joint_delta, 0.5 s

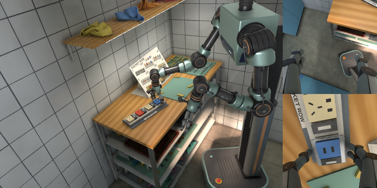R joints 26 -5 57 -5 -83 58, 552 -197 39, 0 -1 -100, 56 -83 1, 91, tips 0 -55 145, 12 53 146, -12 54 147. L joints -12 5 135 5 -105 72, 385 249 216, 29 0 -96, -35 -93 -11, 126, tips 0 75 145, 12 -74 147, -12 -74 147. Torso joints 885. Base. Camera 486 1113 1011, 11 -82 -56, -99 -3 -15

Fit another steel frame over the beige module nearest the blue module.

R487496590496423494501t500500500i500500500m500501500 B500500500
